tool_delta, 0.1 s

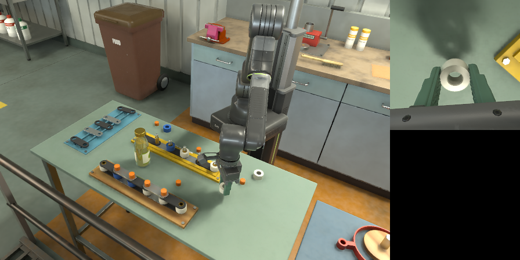R 127 782 702, 0 100 0, -22 0 97, 35. Base. Camera 1689, 2 61 80, 100 -3 0

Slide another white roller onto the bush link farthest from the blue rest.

R506521460500500500490 B500500500
